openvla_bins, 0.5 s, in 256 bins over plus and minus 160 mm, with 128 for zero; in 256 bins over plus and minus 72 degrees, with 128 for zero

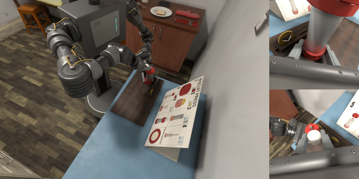R 75 -149 836, 62 12 77, 48 73 -49, 36. L 103 -70 1003, 11 97 -20, -99 8 -12, 56. Base. Camera 790, 5 -59 -81

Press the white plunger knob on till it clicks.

155 110 143 128 131 133 0 128 128 128 128 128 128 108 128 128 128
